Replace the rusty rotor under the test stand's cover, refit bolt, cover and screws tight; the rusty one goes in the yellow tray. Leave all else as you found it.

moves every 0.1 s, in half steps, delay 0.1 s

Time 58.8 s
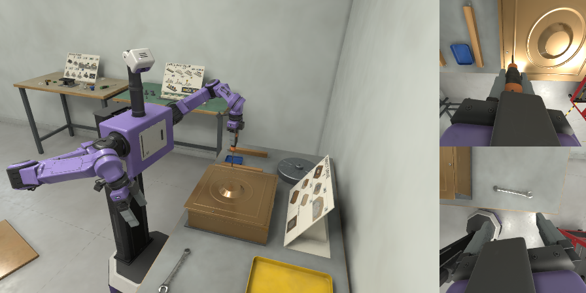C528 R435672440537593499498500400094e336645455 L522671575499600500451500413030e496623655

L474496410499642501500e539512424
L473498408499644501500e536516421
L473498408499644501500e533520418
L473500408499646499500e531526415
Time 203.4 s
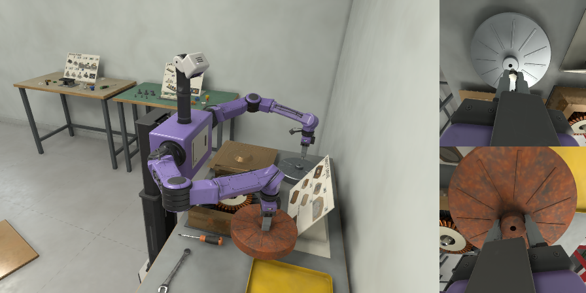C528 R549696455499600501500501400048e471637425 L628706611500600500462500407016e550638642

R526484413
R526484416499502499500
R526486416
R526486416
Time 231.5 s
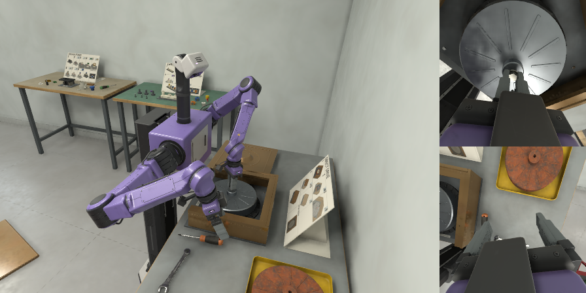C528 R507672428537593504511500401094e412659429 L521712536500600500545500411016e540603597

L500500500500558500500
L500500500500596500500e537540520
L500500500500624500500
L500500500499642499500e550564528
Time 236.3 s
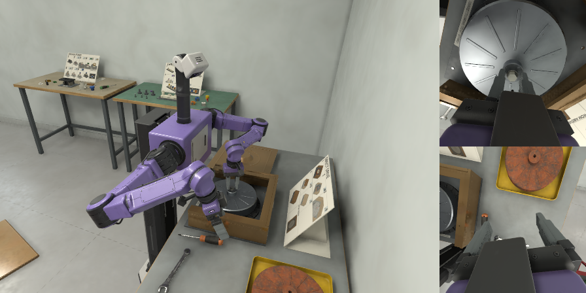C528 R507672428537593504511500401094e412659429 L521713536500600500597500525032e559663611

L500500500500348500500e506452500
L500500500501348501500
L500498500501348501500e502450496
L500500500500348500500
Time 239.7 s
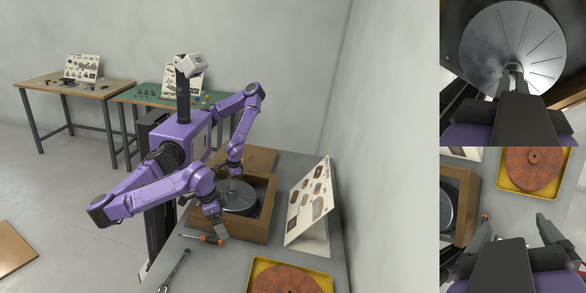C528 R507672428537593504511500401094e412659429 L521712536500600500533500405016e547611601

L500500500499588501500
L500500500499618501500e533552521
L500500500500638500500e534556523
L500500500499646499500
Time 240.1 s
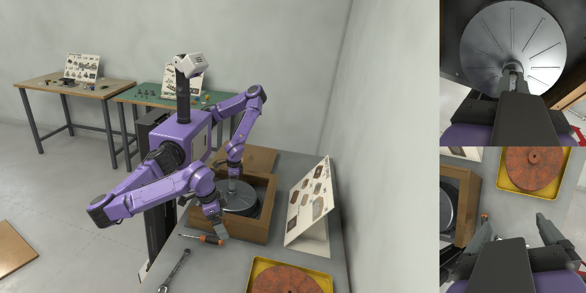C528 R507672428537593504511500401094e412659429 L521712536500600500495500400016e550616603

L500500500499650499500e529564520
L500500500499650499500
L500500500500652500500e525564518
L500500500500652500500
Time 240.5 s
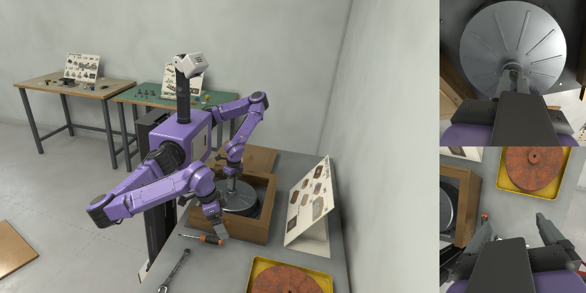C528 R507672428537593504511500401094e412659429 L521713536500600500425500434016e555625606

L500500500500652500500e519560515
L500500500500652500500
L500500500500652500500e514560512
L500500500499652499500
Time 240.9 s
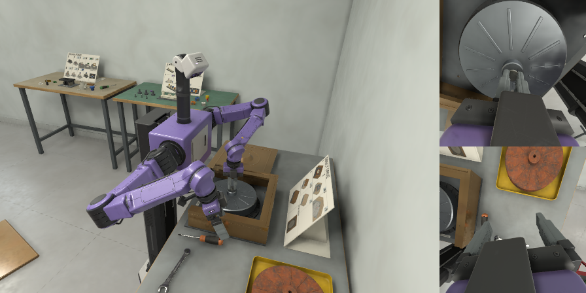C528 R507672428537593504511500401094e412659429 L521713536500600500401500511016e558634608

L500500500499652499500e509558510
L500500500499652499500
L500500500500652500500e505556506
L500500500500652500500
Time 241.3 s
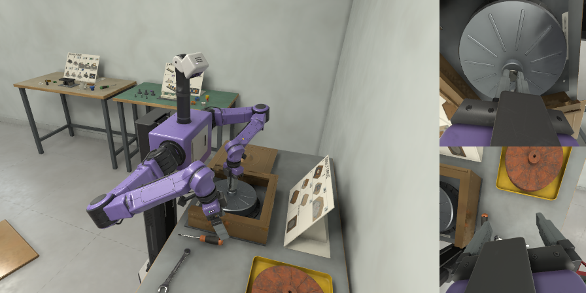C528 R507672428537593504511500401094e412659429 L521713536500600500441500581016e559643609

L500500500500650500500e501560507
L500500500499650499500
L500500500499652501500e500556508
L500500500500652500500
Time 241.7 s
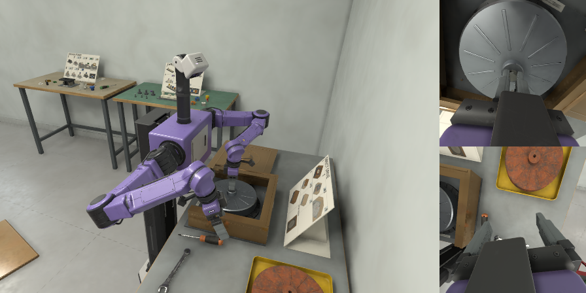C528 R507672428537593504511500401094e412659429 L521713536500600500519500598016e560651610

L500500500500652500500e497556506
L500500500499652499500
L501500501499652501500e493558507
L501500501499652501500
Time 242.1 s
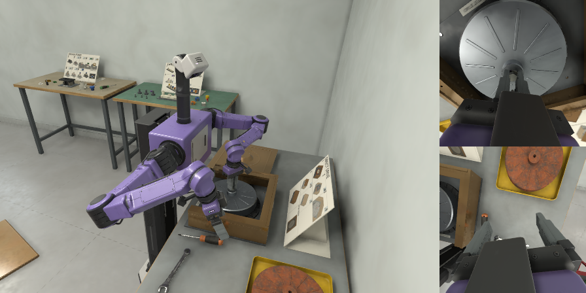C528 R507672428537593504511500401094e412659429 L521713536500600500585500553016e559659611

L501502501500652500500e489556500
L501502501500652500500
L501502501500652500500e486558499
L501502501500650500500
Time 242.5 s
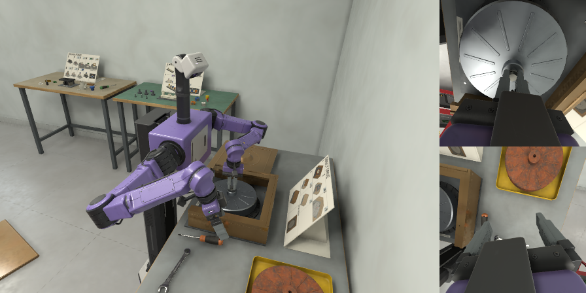C528 R507672428537593504511500401094e412659429 L521713536500600500593500463016e557670611

L501502501500638500500e483554499
L501502501500618500500
L501502501500582500500
L501502501500546500516
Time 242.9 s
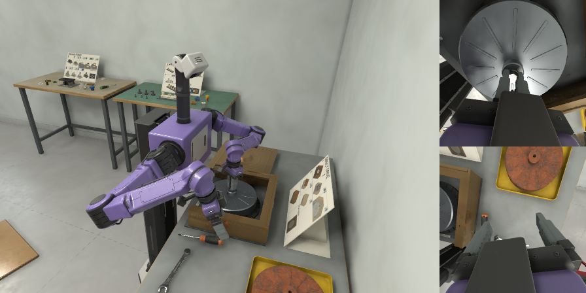C528 R507672428537593504511500401094e412659429 L521713536500600500551500414016e555676610

hold
hold
hold
L499498501500498500500
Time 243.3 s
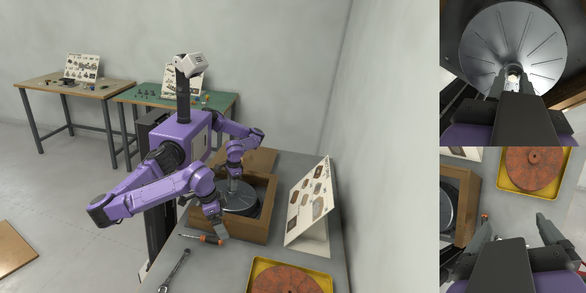C528 R508672428537593504511500401094e412659429 L521713536500600500533500405032e554678610

L499498501500478500500
L500500500500450500500e506488503
L500500500500414500500
L500500500499382501500e511464503
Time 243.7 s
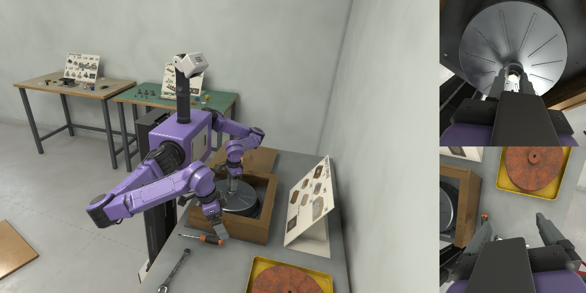C528 R507672428537593504511500401094e412659429 L521713536500600500546500411032e555676611

L500498500500362500500
L500500500500354500500e515450505
L500500500500350500500
L500500500499350501500e510452502
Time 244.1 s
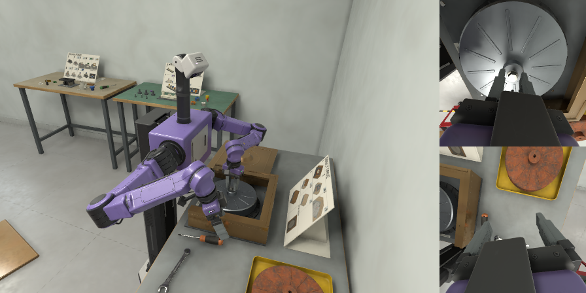C528 R507672428537593504511500401094e412659429 L521713536500600500593500464032e558668611

L500498500499348501500
L500498500499348501500e507454502
L500498500500348500500
L500500500501348501500e504452496
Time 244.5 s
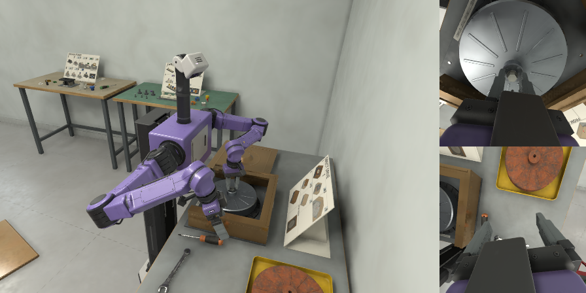C528 R507672428537593504511500401094e412659429 L521713536500600500590500544032e559660611

L500500500501348501500
L500500500501348501500e503450494
L500498500500348500500
L500498500500348500500e500448497
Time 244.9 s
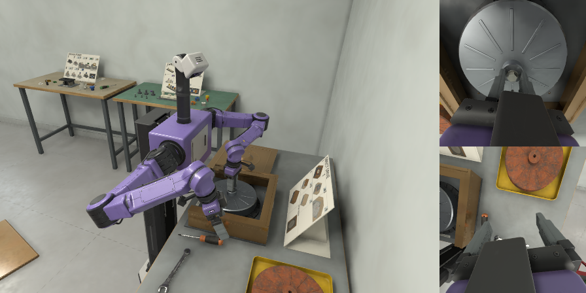C528 R507672428537593504511500401094e412659429 L521713536500600500528500596032e559651610

L500498500500348500500e499452496
L500500500500348500500
L500500500501348501500e495448491
L500500500501348501500
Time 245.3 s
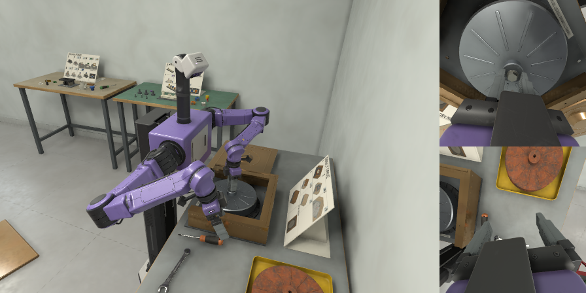C528 R507672428537593504511500401094e412659429 L521713536500600500457500590032e559645610

L500498500500348503500e490448493
L500498500500348500500e490448493
L500500500500348500500
L500500500500348500500e488450490
